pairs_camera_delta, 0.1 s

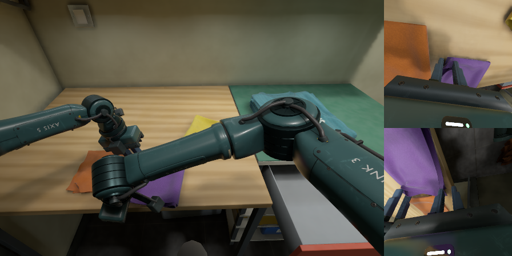R -178 194 491, -20 53 83, -9 83 -55, 18. L -176 99 604, 28 71 65, 96 -16 -25, 22. Base. Head 0 40. Camera 1296, 0 -77 -64

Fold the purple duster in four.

R: position x=+0 y=+4 z=-4 rotation rx=-1.4 ry=+0.0 rz=+0.0 | L: position x=-4 y=+0 z=+0 rotation rx=+0.0 ry=-1.0 rz=+1.1 | base forward=+0 left=+0 turn_left=+0.0 | head pan=-0.1 tilt=-0.1
